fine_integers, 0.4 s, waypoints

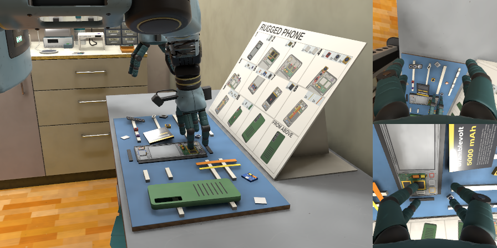R 485 33 37, 13 7 -99, -2 100 7, 60, tips 19 -38 131, 19 38 131, -19 38 131, -19 -38 131. L 428 296 150, 0 0 -100, 98 18 0, 112, tips 19 66 131, 19 -66 131, -19 -66 131, -19 66 131. Base. Camera 264 -749 384, 23 90 -36, 97 -24 2
48503,3268,3707,-207,30057,1105,6001,1865,-3846,13088,1857,3775,13135,-1857,3831,13115,-1857,-3831,13115,42765,29563,15002,20117,24106,29,11170,1858,6610,13104,1857,-6616,13100,-1857,-6613,13102,-1857,6614,13101,0,0,0

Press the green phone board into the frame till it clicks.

48642,3279,3133,-215,30047,1124,6055,1857,-3809,13092,1857,3814,13136,-1857,3891,13115,-1857,-3892,13115,42800,29559,14984,20120,24107,24,11170,1858,6612,13103,1857,-6616,13100,-1857,-6616,13100,-1857,6615,13100,-10,6,-2
